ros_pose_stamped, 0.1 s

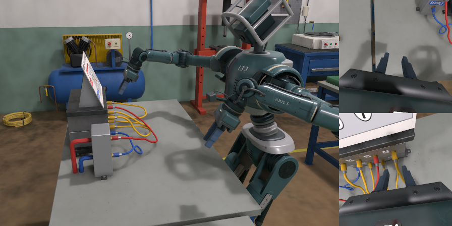R 581 -353 1045, 51 0 -86, -1 -100 -1, 36. L 362 336 1070, 50 -13 -86, -24 -97 0, 36. Base. Camera 703 1190 1517, -22 -91 -36, -97 24 1
right_pose: {position: {x: 0.5808, y: -0.3534, z: 1.0451}, orientation: {x: -0.965, y: 0.004, z: -0.262, w: 0.002}}
right_gripper: {position: 0.0360}
left_pose: {position: {x: 0.3625, y: 0.3362, z: 1.0697}, orientation: {x: 0.957, y: -0.118, z: 0.264, w: 0.034}}
left_gripper: {position: 0.0359}
base: {forward: 0.0000, left: 0.0000, turn_left: 0.000}

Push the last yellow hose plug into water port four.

right_pose: {position: {x: 0.5367, y: -0.3536, z: 1.0691}, orientation: {x: -0.965, y: 0.004, z: -0.262, w: 0.002}}
left_pose: {position: {x: 0.3622, y: 0.3362, z: 1.0698}, orientation: {x: 0.957, y: -0.118, z: 0.265, w: 0.034}}
